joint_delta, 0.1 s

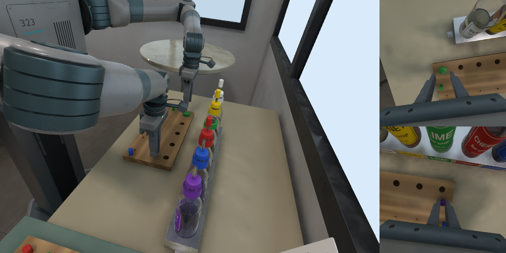R joints 94 10 -112 114 -96 69 -85, 458 26 47, 0 -1 -100, 15 -99 1, 15. L joints 93 66 -106 130 83 -80 73, 446 336 94, 0 0 -100, 15 -99 0, 45. Torso joints 701. Base. Camera 735 -447 559, -26 77 -59, 92 38 9

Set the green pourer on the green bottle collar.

R500500500500500500500485 B500500500
